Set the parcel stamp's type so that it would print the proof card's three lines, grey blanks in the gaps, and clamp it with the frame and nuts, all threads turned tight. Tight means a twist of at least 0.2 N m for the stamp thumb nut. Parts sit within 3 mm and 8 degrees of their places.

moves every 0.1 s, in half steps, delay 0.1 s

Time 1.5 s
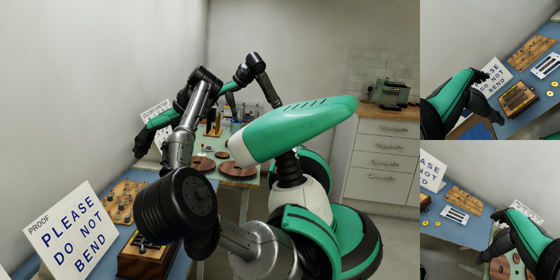C518 R511563524500600500405500532096t515488623i521606624m504606625r487607622l472604602e580574553 L472568437501600500595499469096t515512623i521394624m504394625r487393622l472396602e488554352

hold
Rm500498500
Ri498500500m500481499r500489501l500498501
Ri496500500m500456485r500458494l502476507
Ri495500500m502445462r502437467l506446496
Rm502459456r503450447l507439468
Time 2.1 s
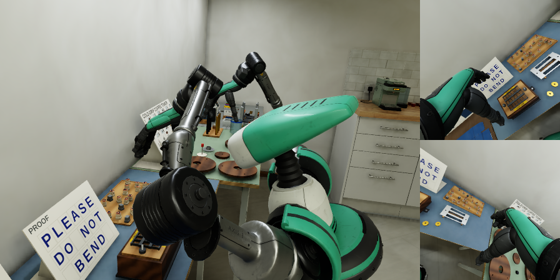C518 R511563524500600500405501532086t515488623i518605624m504572617r487577620l473589608e580574553 L472568437501600500595499469096t515512623i521394624m504394625r487393622l472396602e488554352

Ri498500500m502483469r502477457l505462455
Rl501489465
Rm500499494l500500486
Rm500500496r500500498l501500497
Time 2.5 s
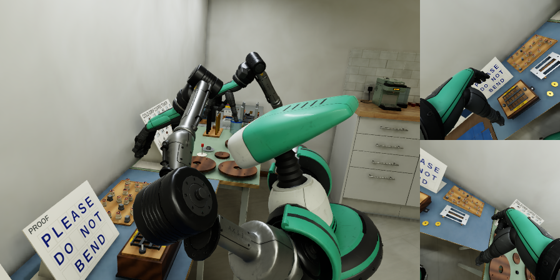C518 R511563524500600500405501532072t515488623i515605624m506544578r490539571l478538563e580574553 L472568437501600500595499469096t515512623i521394624m504394625r487393622l472396602e488554352

R501496498m500500497r500500498l501500498 L501496498
R503488500r500500498e497494500 L503486500e493498505
R504476498r500500498l500500498e494484501 L504476498e491492508
R504468498500500503500r500500498e500474500 L506468499500500503500e493482505
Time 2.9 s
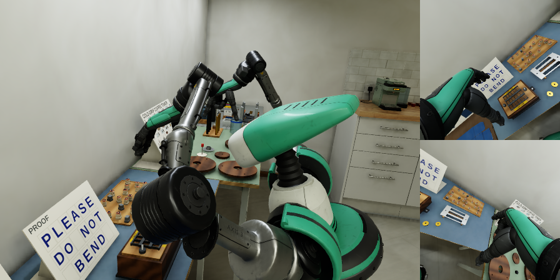C518 R511561524501600500405501532072t515488623i515605624m506544575r490539569l479538562e580574553 L472566437501600500595499469096t515512623i521394624m504394625r487393622l472396602e488554353

R504462498l500500499e504466498 L506462499e499474504
R506454499r500501499l500501499e502458497 L504454498e499470507
R503448500r500501499e499452494 L501448498e501466508
R500448500e499450494 L500448500e505462507
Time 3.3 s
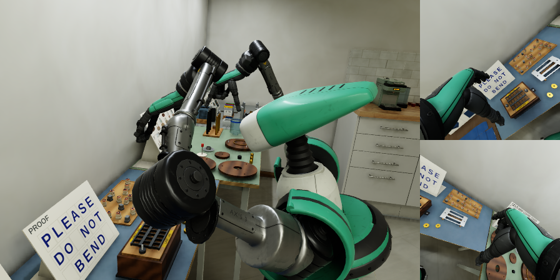C518 R512551524499600500405499532072t515488623i515605624m506544575r490540567l479539560e580567552 L473557437500600500595500469096t515512623i521394624m504394625r487393622l472396602e487549354

R500456500e504456495 L500456500e506462502
R500458500e508454496 L500458500e507462501
R500458500e511452496 L502458501e508460499
R500454500e509452495 L500454500e510458500
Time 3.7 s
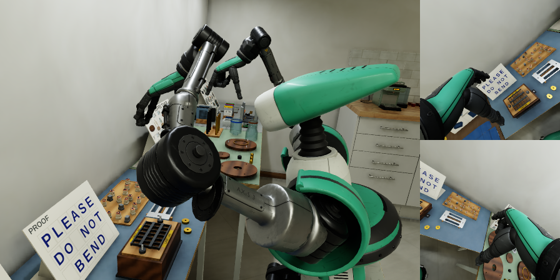C518 R512541524499600500405499532072t515488623i515605624m506544575r490540566l479539560e581556551 L473547437500600500595500469096t515512623i521394624m504394625r487393622l472396602e489540355

R500456500e509454495 L500456500e508462499
R498458499e507456495 L500458500e508462499
R498458499e507456495 L499458502e508462499
R500460500e508456496 L499460502e508462499
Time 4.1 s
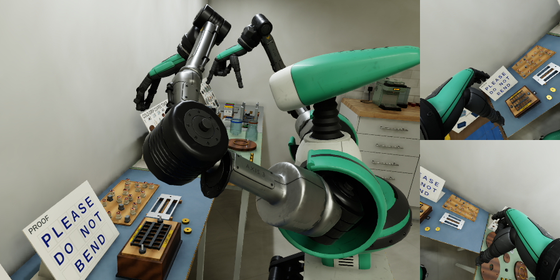C518 R512531523499600500405500532072t515488623i515605624m506544575r490540566l479539560e582546550 L473537437500600500595500469096t515512623i521394624m504394625r487393622l472396602e491532355

R500458500e508456496 L500458500e507464501
R500456500e507454495 L500456500e507462501
R500456500e507454495 L500456500e507462501
R499454502e504454495 L500454500e509460502
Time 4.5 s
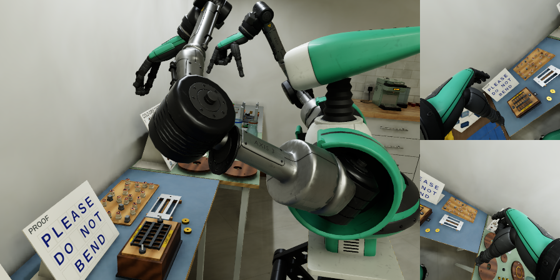C518 R512521523500600500405500532072t515488623i515605624m506544575r490540566l479539560e584534548 L473526437500600500595500469096t515512623i521394624m504394625r487393622l472396602e493521356

R497454500e502454494 L497454500e508462503
R498460499e504460495 L497460500e506466502
R500462500e502462497 L500464500e504468501
R499460502e502460497 L500460500e506466502
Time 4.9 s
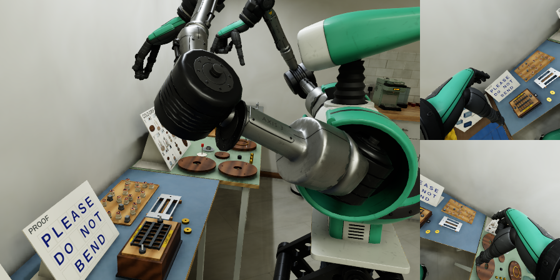C518 R512513523499600500405500532072t515488623i515605624m506544575r490540566l479539560e584526548 L473519437500600499595500469096t515512623i521394624m504394625r487393622l472396602e494515357

R499460502e502458497 L499460502e505466504
R498460499e501458496 L499460502501500498500e505466504
R498460499e499458494 L497458500e503468505
R499464502e500464497 L498462499e501472506
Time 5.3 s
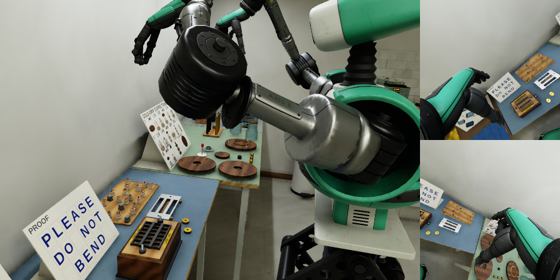C518 R511504524499600500405499532072t515488623i515605624m506544575r490540566l479539560e585518547 L472510437500600500595500469096t515512623i521394624m504394625r487393622l472396602e495507357

R499464502498500499500e500464497 L500464500e501472506
R500466500e502460497 L499466502e502470504
R500472500e504468498 L499474502e499478504
R499482502e498480499 L500482500e497492508
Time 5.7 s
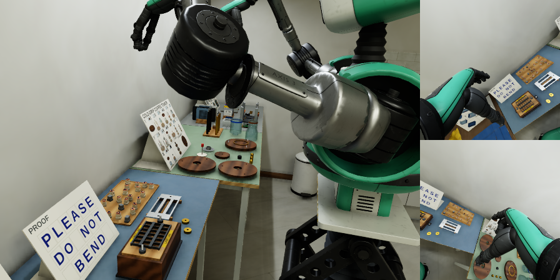C518 R511497524500600499405500532072t515488623i515605624m506544575r490540566l479539560e585509546 L472502437501600500595499469096t515512623i521394624m504394625r487393622l472396602e495501358

R497490500 L498490499e495502509
R497498500501500498500 Le495510509
hold
L500498500
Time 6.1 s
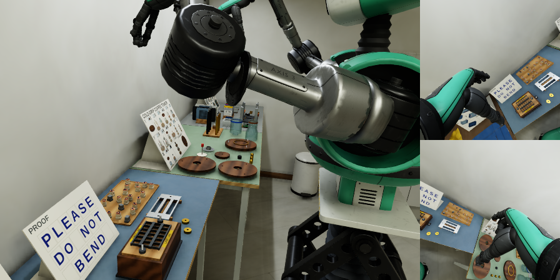C518 R511495524501600500405501532072t515488623i515605624m506544575r490540566l479539560e585507546 L472501437501600500595499469096t515512623i521394624m504394625r487393622l472396602e494501360

hold
hold
R501498498
R498500496497500500500
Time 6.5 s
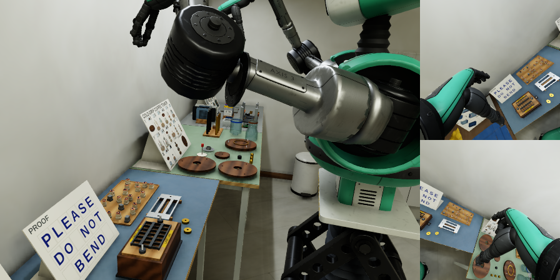C518 R511495524501600500405501532072t515488623i515605624m506544575r490540566l479539560e585507546 L472501437501600500595499469096t515512623i521394624m504394625r487393622l472396602e494501360

R492506491493500502500
R488510486488498503500
R485514480482498503500
R479516475476500504500e493520502
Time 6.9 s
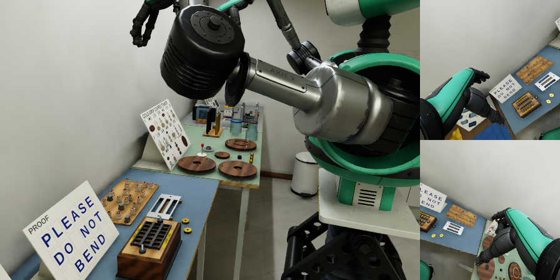C518 R509497521499600493405501531072t515488623i515605624m506544575r490540566l479539560e585508546 L472501437501600500595499469096t515512623i521394624m504394625r487393622l472396602e494501360

R476520469471500505500e490528503
R473524463463500504500
R472524458459500503500
R472522455452502503500
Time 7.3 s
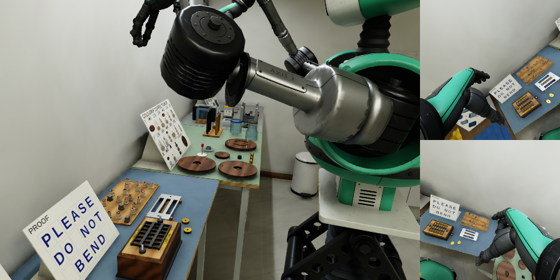C518 R502503512496594466405507530072t515488623i515605624m506544575r490540566l479539560e583514547 L472501437501600500595499469096t515512623i521394624m504394625r487393622l472396602e494501360

R473520450446504500500e499534502
R474516449438506497500e499542502
R476512450433510495500e504544501
R476506456428512491500e507546501 L500500500
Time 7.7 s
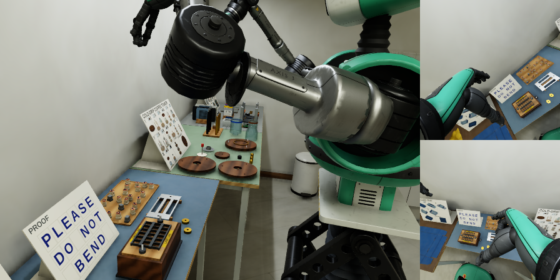C518 R497505501495574433406520529072t515488623i515605624m506544575r490540566l479539560e583520547 L472501437501600500595499469096t515512623i521394624m504394625r487393622l472396602e494501360

R479498463422514489500e513544500
R478494473418516484500e516544500
R478488485414518480500e520546498
R476486501410520475500e521548496
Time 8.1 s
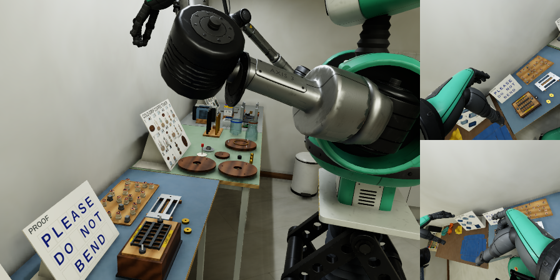C518 R492503492490526404413544521072t515488623i515605624m506544575r490540566l479539560e586530547 L472501437501600500595499469096t515512623i521394624m504394625r487393622l472396602e494501360

R473486517407522469500e527546496
R473490534404522467500e531544494
R472494552401524464500e535542492
R471504572400524462500e537538491
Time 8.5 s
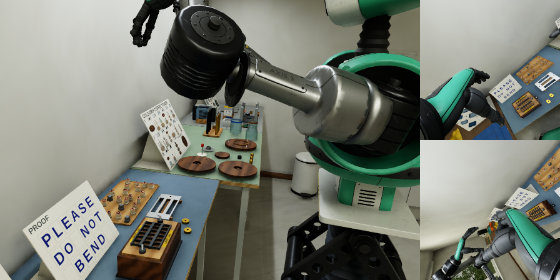C518 R485498498472462412428569493072t515488623i515606624m506544575r490540566l479539560e591540546 L472501437501600500595499469096t515512623i521394624m504394625r487393622l472396602e494501360

R471520587400524459500e540534491
R473536601400524459500
R478550608399526460500
R484568613400528462500
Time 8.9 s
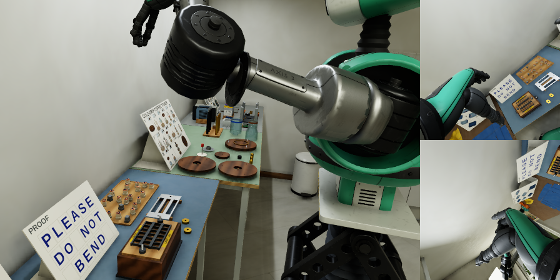C518 R478502520441427466444568452072t515488623i515605624m506544575r490540566l479539560e600547544 L472501437501600500595499469096t515512623i521394624m504394625r487393622l472396602e494501360

R493584615402528463500
R503598615403530464500
R514610611407532466500
R524618601410532469500
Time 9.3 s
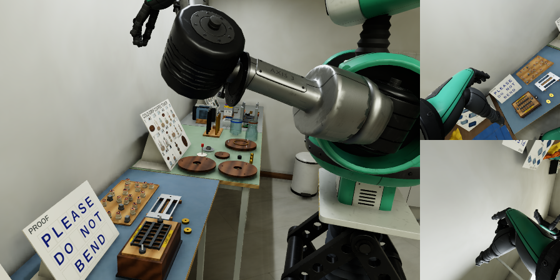C518 R478526550422451538443531424072t515488623i515606624m506544575r490540566l479539560e612551541 L472501437501600500595499469096t515512623i521394624m504394625r487393622l472396602e494501360

R535622591414534473500
R543622580420536475500
R552622570425536476500
R559616557431536478500e535492492
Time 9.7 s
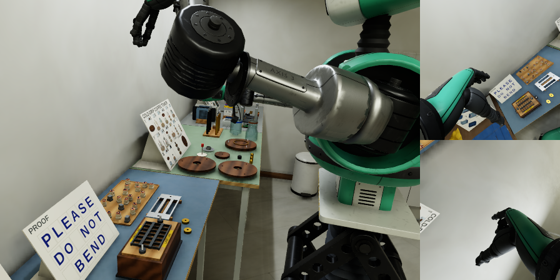C518 R486551568430495571429501430072t515488623i515606624m506544575r490540566l479539560e619552539 L472501437501600500595499469096t515512623i521394624m504394625r487393622l472396602e494501360

R562610547438536481500e532492492
R563600537445536482500e528490494
R563590527451534484500e525488494
R561578520456532485500
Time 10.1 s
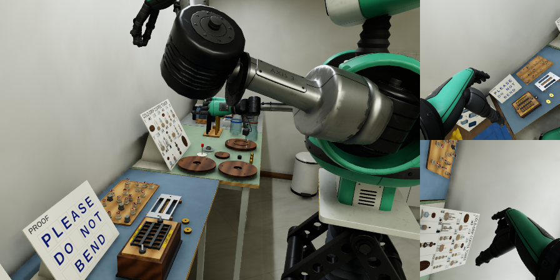C518 R501576578453538579412485455072t515488623i515606624m506544575r490540566l479539560e626550537 L472501437501600500595499469096t515512623i521394624m504394625r487393622l472396602e494501360

R557568515462530487500
R551558510469526488500e515492497
R543548506475522490500e513488500
R535536505481518492500e510490500
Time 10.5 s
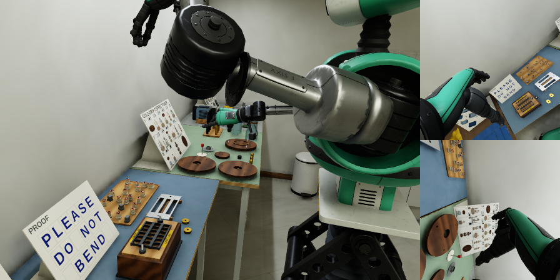C518 R514591581474562574404485479072t515488623i515606624m506544575r490540566l479539560e630548536 L472501437501600500595499469096t515512623i521394624m504394625r487393622l472396602e494501360

R526526503487514494500e506494499
R517516501492508497500
R510508500496504499500
R503502500498502499500
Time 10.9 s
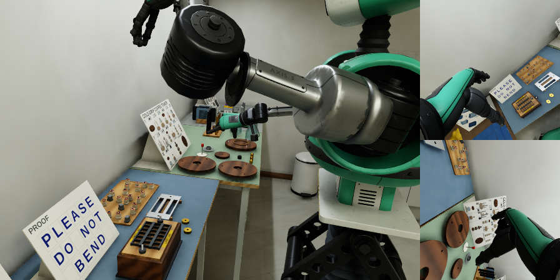C518 R519597581482570569402486489072t515488623i515606624m506544575r490540566l479539560e632547536 L472501437501600500595499469096t515512623i521394624m504394625r487393622l472396602e494501360

hold
hold
hold
R503498500495504503500t500505501i500496501 L498500499505500497500e503498487
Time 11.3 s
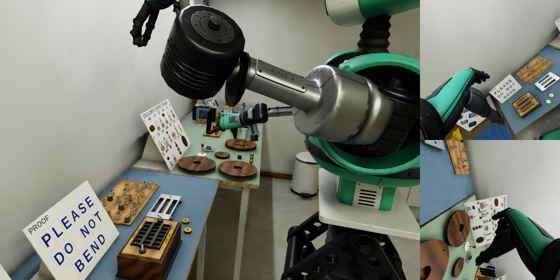C518 R519597581483570569401487489072t515488623i515606624m506544575r490540566l479539560e632547536 L472501437501600500595499469096t515512623i521394624m504394625r487393622l472396602e494501360

R506498499488512508500t500510501i500490501 L498502496512500494500e504500475
R507496498479522517500t500511501i500488501 L498500493522500492500e508502458
R510496497470532522500t500513500i500487500 L498500493532500489500e511508445
R511496499460544524500t500512500i500487500 L498500493534500489500
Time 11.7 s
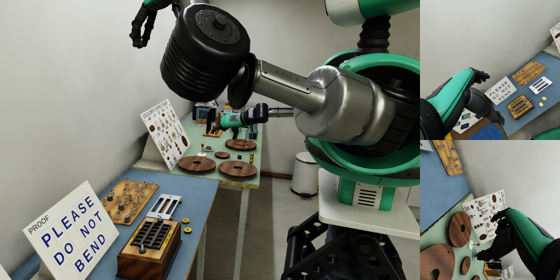C518 R521597581484576563403478503056t515498624i516594625m506544575r490540566l479539560e633551534 L471501437505599512595499469096t515512623i521394624m504394625r487393622l472396602e495501355

R512496497456552526500t500512500i500487500 L499500494530500491500
R512496497456558524500t500514500i500487500 L498500496522500492500
R513496500455560518500t500512500i500488500e469550478 L498500499512500494500
R513498500456562514500t500510500i500488500e460540489
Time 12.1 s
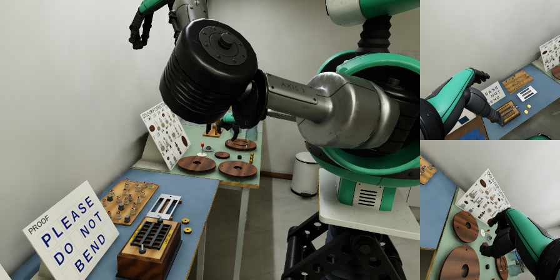C518 R524597579491592537422470555028t515516624i516575625m506544575r490540566l479539560e629566526 L471501437512594532595499468096t515512623i521394624m504394625r487393622l472396602e497506346

R514498498458564510500t500509500i500489500e451534494
R512498497462562506500t500509500i500496500
R511498499465556503500t500505500i500496500
R510498500471546498500t501508498i501490498m500500499r500500499l500500499
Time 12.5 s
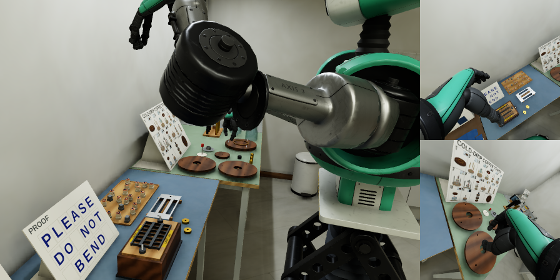C518 R526596578496599515453485587015t515526624i516567625m506544575r490540566l479539560e621571525 L471501437512594532595499469096t515512623i521394624m504394625r487393622l472396602e497506346

R507498501478536495500t500501500i500499500l501500500
R506498499487524497500t500506499i500495499
R503500500491516498500t501519494i502484494m500500497r500501498l500500498
R503500500t499500500i499500500m500500501r500500501l500499500
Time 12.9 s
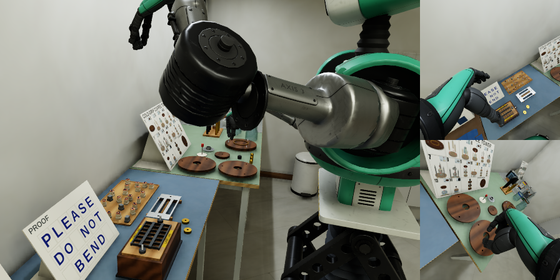C518 R528596577499600501475499597006t516531624i516561624m506544574r490540566l479539560e612573526 L471501437512594532595499469096t515512623i521394624m504394625r487393622l472396602e497506346

Rt499494502i498508502r500500501
Rt499490503i498511503m500500502l500500501
hold
hold
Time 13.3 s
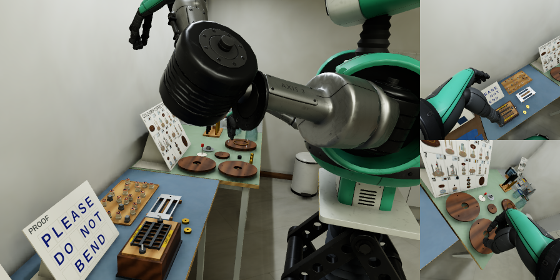C518 R528596577500600500478500597009t515530624i515563625m506544575r490540566l479539559e611573526 L471501437512594532595499468096t515512623i521394624m504394625r487393622l472396602e497506346

B502498507
B505494518
B508489531
B511484543
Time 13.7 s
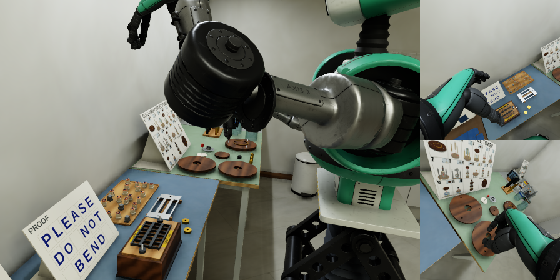C518 R522596577500600500474500597009t515529624i515563625m506544575r490540566l478539560e608573528 L471501434511594532596499472096t515512623i521394624m504394625r487393622l472396602e498506345

B514481554
L499500504 B516478562
B518476569
B520475574
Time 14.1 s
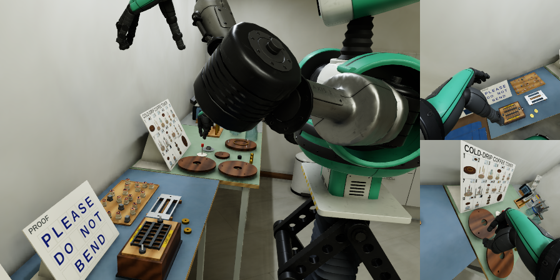C518 R493596574500600500458500591009t515529624i515563625m506544575r490540566l478539560e588573539 L466501425505594533599499488096t515512623i521394624m504394625r487393622l472396602e508507342

B521475576
B520474576
B519475574
B518476570
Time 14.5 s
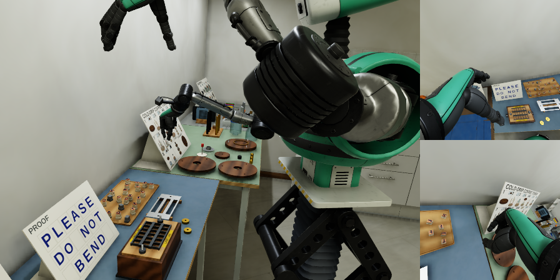C518 R451597560500600500436500577009t515529624i515563625m506544575r490540566l478539560e548573551 L463501409497594534599499514096t515512623i521394624m504394625r487393622l472396602e526507339

B517479563
B514481554
B511485543
B508489531
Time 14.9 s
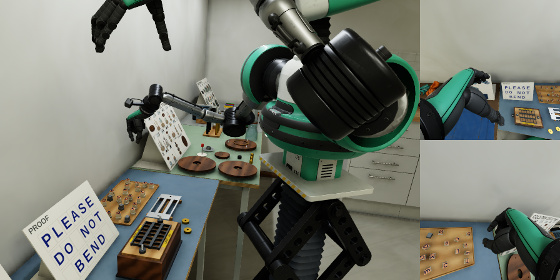C518 R428597547500600500425500567009t515529624i515563625m506544575r490540566l478539560e528573552 L462501399491594533596499529096t515512623i521394624m504394625r487393622l472396602e535507339

L506498499502500501500 B505494519
hold
hold
hold
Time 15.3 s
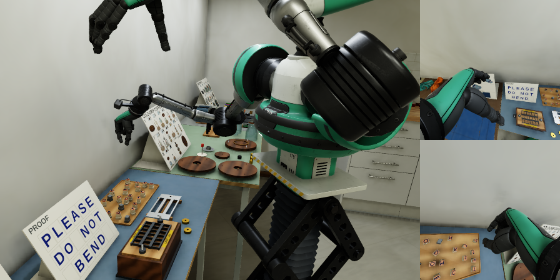C518 R421597542500600500422500563009t515529624i515563625m506544575r490540566l478539560e518573552 L463501396490594533594499534096t515512623i521394624m504394625r487393622l472396602e540507340

hold
hold
R497512495
R494524485500498500500
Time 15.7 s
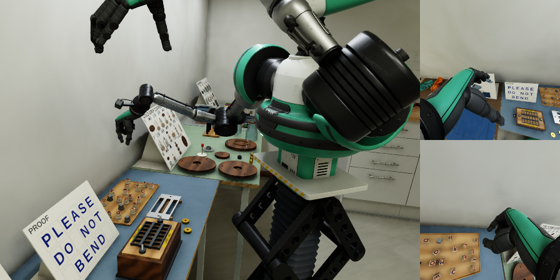C518 R422597542500600500422500563009t515529624i515563625m506544575r490540566l478539560e519573552 L463501396489594533594499533096t515512623i521394624m504394625r487393622l472396602e539507339

R490546471500494500500
R487568459500492500500
R481588449501490498500
R478598441500490500500
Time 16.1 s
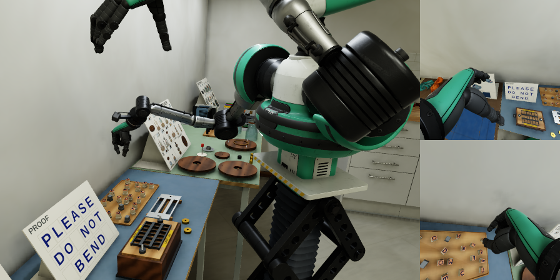C518 R420609535501600500419500559009t515529624i515563625m506544575r490540566l478539560e519576549 L463501396489594533594499533096t515512623i521394624m504394625r487393622l472396602e539507340

R478598441500490500500
R480590445500490500500
R485574455500492500500
R489558466500494500500
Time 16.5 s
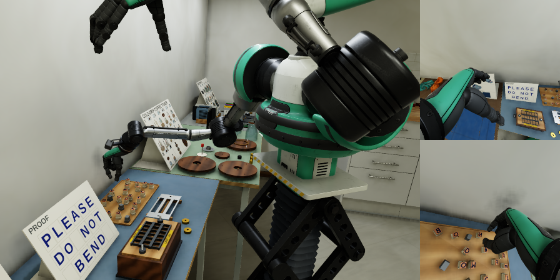C518 R415629523502600501415501553009t515529624i515563625m506544575r490540566l478539560e516581540 L463501396489594533594499533096t515512623i521394624m504394625r487393622l472396602e539507340

R493538477499496502500
R496522486499498502500
R498510493
hold
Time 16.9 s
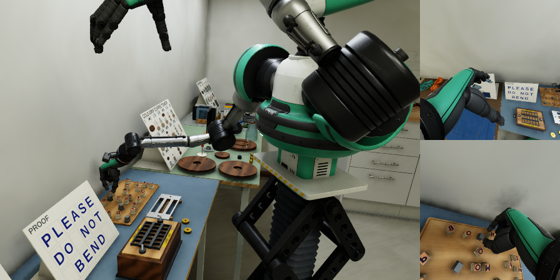C518 R414637518502600500414501551009t515529624i515563625m506544575r490540566l478539560e514583536 L463501396489594533594499533096t515512623i521394624m504394625r487393622l472396602e539507340

hold
hold
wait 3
R498508499
R498518496
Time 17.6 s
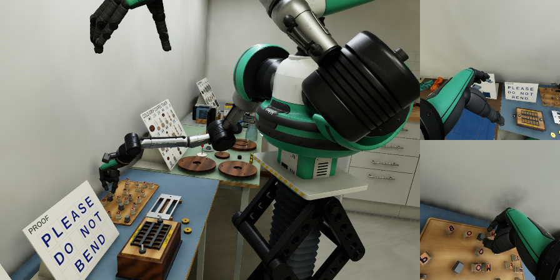C518 R413637518501600500414501551009t515529624i515563625m506544575r490540566l478539560e514583535 L463501396489594533594499533096t515512623i521394624m504394625r487393622l472396602e539507340

R500524497
R501524498
R501520498
R500514500t500503500i500499500e496498502
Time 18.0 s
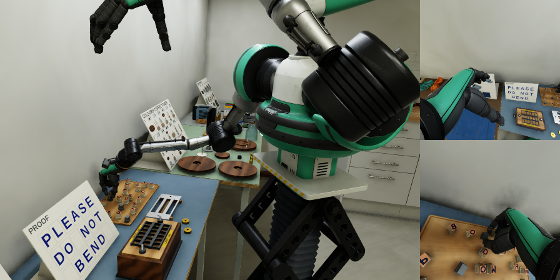C518 R413642518502600500414501551009t515529624i515563625m506544575r490540566l478539560e514583534 L463501396489594533594499533096t515512623i521394624m504394625r487393622l472396602e539507340

Rt500505500i500497500
R500500500
Rt500504500i500497500
Rt500501500i500499500
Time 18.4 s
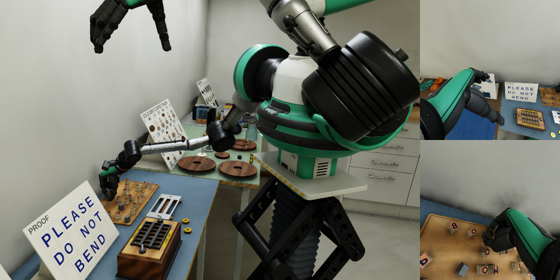C518 R413643518501600500414501551005t515533624i515562625m506544574r490540566l478539560e514583534 L463501396489594533594499533096t515512623i521394624m504394625r487393622l472396602e539507340

Rt501505499i501496499m500500499r500500499l501500499
Rt501509497i501491497m500500497r500500497l501500497
Rt501511496i502490496
R500498500m500500497r500500497l501500497
R500486500i502490497m500500497r500500497l501500497
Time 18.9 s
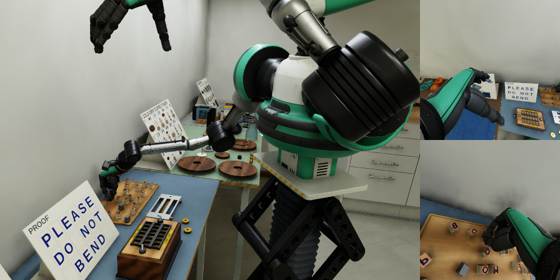C518 R413643517501600500414501551002t515535624i516560625m506544572r490540564l479539557e514583534 L463501396489594533594499533096t515512623i521394624m504394625r487393622l472396602e539507340

R501468498t501510497m500500497
R509446489498498499500m500500497r500500497l500500498
R521434473495494496500i501489497m500500497r500500497l500500498
R540438443491490495500
